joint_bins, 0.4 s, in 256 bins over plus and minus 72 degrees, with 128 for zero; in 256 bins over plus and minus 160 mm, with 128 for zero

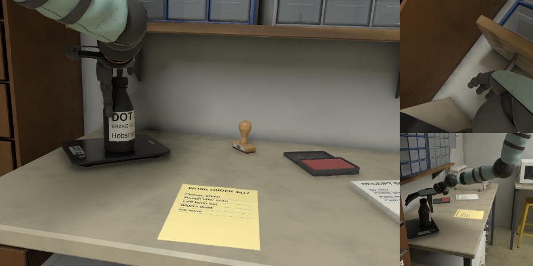R joints -11 13 67 -48 -23 -8, 461 309 1038, 18 36 -92, 42 81 40, 96, tips 15 -25 117, 27 118 117, 5 119 118, -17 118 114, -42 111 97. Torso joints 584. Base. Camera 45 -415 1170, 68 69 -25, 72 -69 4

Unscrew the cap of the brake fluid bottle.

117 118 150 157 115 145 255 128 129 128 128 128 128 128 128 128 128 128 128 128 128 127 128 128 128 128
